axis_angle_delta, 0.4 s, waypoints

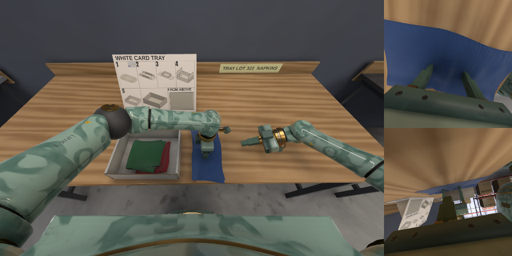R 417 -233 61, 1 89 -46, -100 1 -1, 0. L 412 -59 14, 0 0 -100, -100 -1 0, 70. Base. Head 0 54. Camera 137 0 570, 58 0 -81, 0 -100 0

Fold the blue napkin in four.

right position: 0.0 0.0 0.0; gripper: 0.1
left position: -0.5 0.0 -0.1; rotation: 0.00 1.00 0.09 0.5; gripper: 6.4
base: 0.0 0.0 0.0
